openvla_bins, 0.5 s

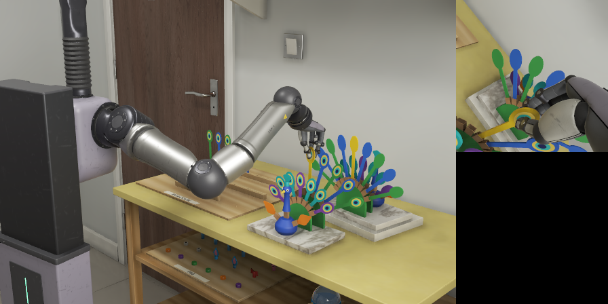R 222 5 1609, 10 93 35, 70 -31 64, 0, tips 13 33 104, 20 45 105, 4 44 105, -9 37 46. Base. Camera 660, -1 -96 -27

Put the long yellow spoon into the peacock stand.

127 105 123 128 128 128 40 128 121 129 128 134 128 128 134 128 128 126 133 128 128 128
